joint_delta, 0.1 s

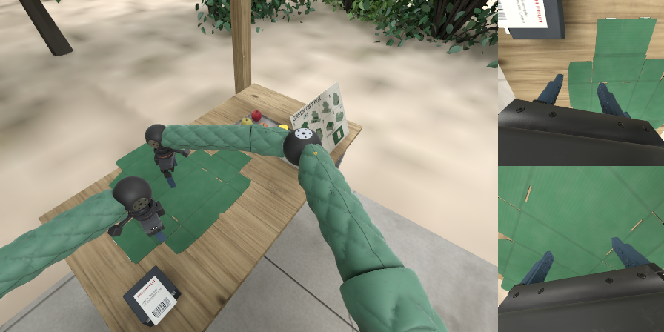R joints 88 29 -94 76 89 -85 -18, 939 -131 109, 0 0 -100, -91 42 0, 110. L joints 90 31 -90 112 87 -90 -7, 691 6 170, 5 0 -100, 100 4 5, 65. Torso joints 617. Base. Camera 244 -53 843, 56 -37 -74, -56 -83 -1

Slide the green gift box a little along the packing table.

R475493483486485533493500 L499500500500499500500500 T501 B500500500
